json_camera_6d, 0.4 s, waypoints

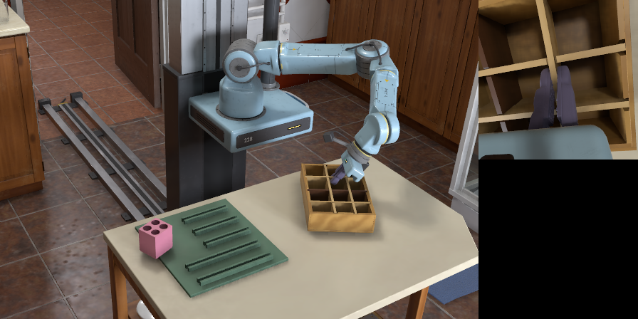R 265 52 1870, -59 70 41, 0 -50 86, 5. Base. Camera 1029, 3 -86 -50
{"arm": {"position": [0.265, 0.052, 1.870], "rotation": [-0.810, -0.506, -0.297, -0.002, -0.504, 0.864], "gripper": 0.005}, "base": [0.000, 0.000, 0.000]}

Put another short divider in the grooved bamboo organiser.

{"arm": {"position": [0.265, 0.052, 1.870], "rotation": [-0.811, -0.505, -0.297, -0.002, -0.505, 0.863], "gripper": 0.015}, "base": [0.001, 0.000, 0.000]}
